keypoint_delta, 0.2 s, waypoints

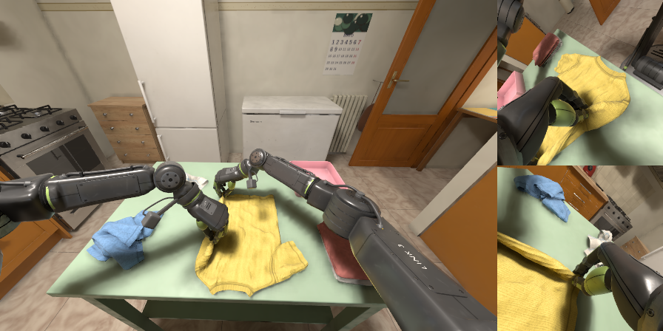R -104 478 469, -23 97 4, -97 -23 9, 0, tips 16 38 125, 21 52 126, 8 52 126, -12 47 122, -28 49 110. L -101 452 270, -7 100 3, -97 -8 24, 0, tips 16 -40 125, 22 -54 126, 5 -50 127, -13 -47 122, -28 -49 109. Base. Camera 1313, 0 58 81, 100 0 0

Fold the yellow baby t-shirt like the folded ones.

R518499499484497501476491502t505542476i498475488m496486492r500501500l500500500 L524499490495499506494500503t505455474i497525487m500515492r500499500l501499500 B500500500
